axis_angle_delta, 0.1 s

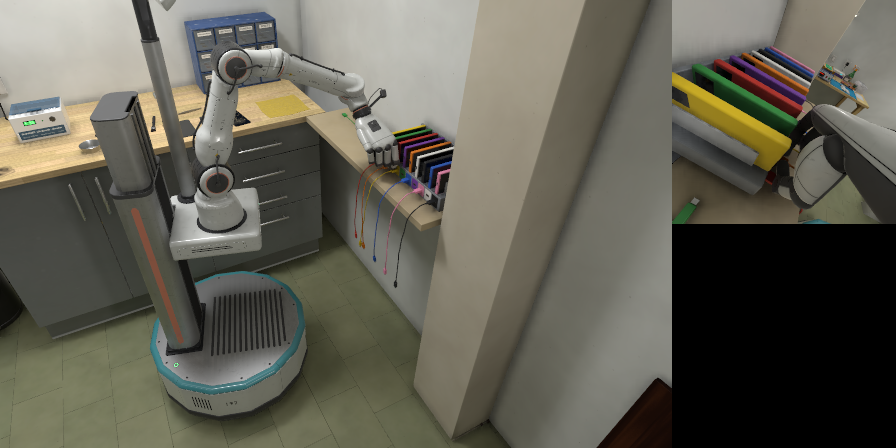R 647 26 924, 17 3 -98, 31 -95 2, 1, tips 24 50 155, 26 81 157, 9 64 89, -15 61 80, -31 59 73. Base. Camera 241 -1279 1728, 13 78 -61, 98 -18 -1

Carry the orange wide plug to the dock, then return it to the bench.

position: 0.2 0.0 0.0; rotation: -0.50 -0.73 0.47 0.1; gripper: 0.0; thumb: 0.2 1.1 -0.5; index: 0.2 -1.0 -0.6; middle: 0.0 0.0 0.0; ring: 0.0 0.0 0.0; little: 0.1 0.0 0.0
base: 0.0 0.0 0.0
